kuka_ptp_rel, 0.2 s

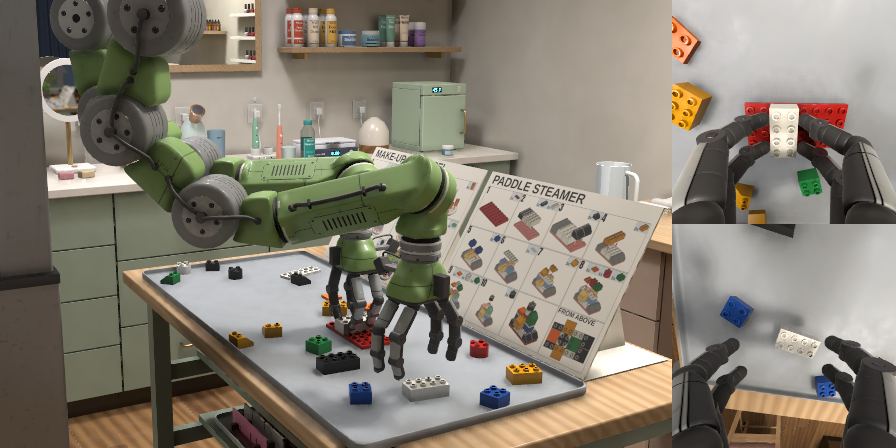R joints 36 -19 54 70 131 133 83, 384 -418 889, 0 1 -100, 98 22 0, 95, tips 18 -57 147, 18 54 147, -18 54 147, -18 -54 147. L joints -42 12 34 49 141 116 -86, 441 -133 856, 0 0 -100, 1 -100 0, 31, tips 18 23 146, 18 -24 146, -18 -24 146, -18 23 146. Torso joints 790. Base. Camera -285 -1401 1348, 47 86 -21, 88 -48 0

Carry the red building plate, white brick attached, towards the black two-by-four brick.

R: PTP_REL {A1 -0.10, A2 4.43, A3 -3.96, A4 -1.01, A5 -0.14, A6 -0.55, A7 12.83}
R: GRIP(84.0)
R: SET_thumb({thumb_x 0.0, thumb_y 6.4, thumb_z -0.2})
R: SET_index({index_x 0.0, index_y 0.1, index_z -0.1})
R: SET_middle({middle_x 0.0, middle_y 0.1, middle_z -0.1})
R: SET_ring({ring_x 0.0, ring_y -0.1, ring_z -0.1})
L: PTP_REL {A1 0.12, A2 -1.00, A3 2.16, A4 0.70, A5 -1.53, A6 2.76, A7 -1.64}
L: GRIP(43.3)
L: SET_thumb({thumb_x 0.0, thumb_y 5.3, thumb_z 0.0})
L: SET_index({index_x 0.0, index_y -5.9, index_z 0.0})
L: SET_middle({middle_x 0.0, middle_y -5.9, middle_z 0.0})
L: SET_ring({ring_x 0.0, ring_y 7.2, ring_z 0.1})
